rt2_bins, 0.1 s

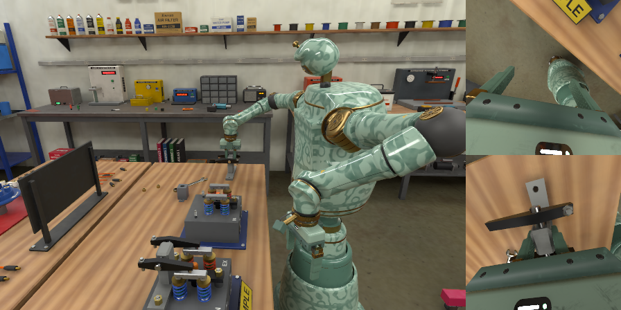R 405 -443 83, 0 0 -100, -99 14 0, 32. L 223 431 136, 0 0 -100, 30 -95 1, 110. Base. Camera 408 1039 661, -1 -94 -35, -100 2 -1

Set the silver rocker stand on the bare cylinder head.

0 131 132 133 128 128 128 255 128 128 128 128 128 128 0 128 128 128
